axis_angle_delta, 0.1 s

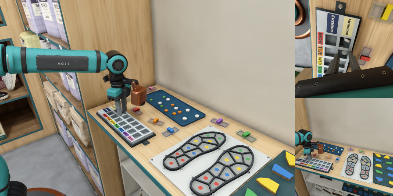R 611 -62 35, 0 0 -100, 87 50 0, 27. Camera 327 -867 523, 41 79 -46, 87 -49 -7

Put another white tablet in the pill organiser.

position: 4.3 0.2 1.3; rotation: 0.01 0.02 -1.00 1.5
